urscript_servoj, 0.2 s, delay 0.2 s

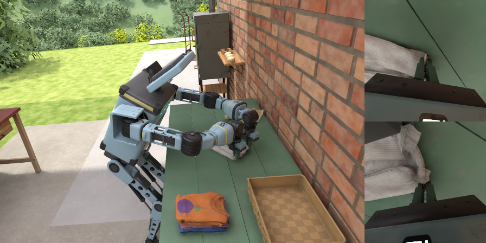R joints 110 12 -90 70 -96 79 4, 586 -21 802, 2 12 -99, 82 -58 -5, 7. L joints 109 6 -85 45 81 -87 -86, 648 81 802, -4 -1 -100, 82 -57 -3, 7. Torso joints 367. Base. Camera 707 -1350 1717, -28 85 -45, 96 26 -9
servoj([1.9213, 0.2045, -1.5730, 1.2211, -1.6699, 1.3712, 0.0638]) # right
rq_move(239) # right
servoj([1.9074, 0.0960, -1.4750, 0.7794, 1.4220, -1.5169, -1.5032]) # left
rq_move(240) # left
set_torso([0.367])
set_base([0.000, 0.000, 0.0000])

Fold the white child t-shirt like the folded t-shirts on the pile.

servoj([1.9923, 0.2111, -1.5719, 1.3175, -1.6902, 1.4286, 0.1704]) # right
rq_move(241) # right
servoj([1.9499, 0.1813, -1.4296, 0.9358, 1.4384, -1.5678, -1.4398]) # left
rq_move(242) # left
set_base([0.000, 0.000, -0.0006])
